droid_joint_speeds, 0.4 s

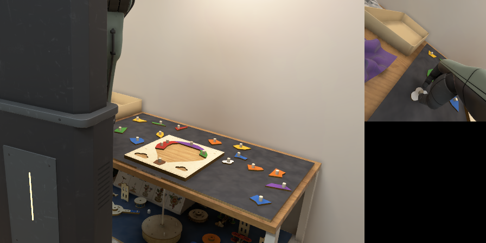R joints -44 16 90 -31 -85 55, 556 325 44, 0 0 -100, 97 -25 0, 8, tips 20 37 148, 21 75 150, 7 52 90, -13 48 80. Torso joints 643. Base. Camera -655 -477 579, 89 32 -32, 36 -93 8

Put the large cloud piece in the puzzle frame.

[0.00, 0.00, -0.05, 0.00, 0.04, 0.03, 0.93, 0.000, 0.000, 0.000, 0.000, 0.000, 0.000, 0.000, 0.000, 0.000, 0.000, 0.000, 0.000, 0.000, 0.000, 0.000, 0.000]
